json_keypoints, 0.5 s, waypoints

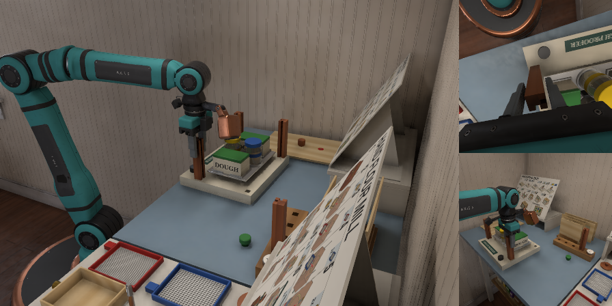R 460 -47 132, 0 1 -100, 40 92 1, 38. Base. Camera 674 -1053 616, -11 89 -44, 99 11 -2
{"arm": {"points": [460.3, -48.3, 251.9, 448.2, -73.5, 131.7, 471.3, -20.9, 132.1]}, "base": [0.0, 0.0, 0.000]}

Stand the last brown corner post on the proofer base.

{"arm": {"points": [464.1, -51.5, 311.8, 452.1, -77.6, 191.7, 475.2, -24.9, 191.8]}, "base": [-0.3, 0.3, 0.000]}
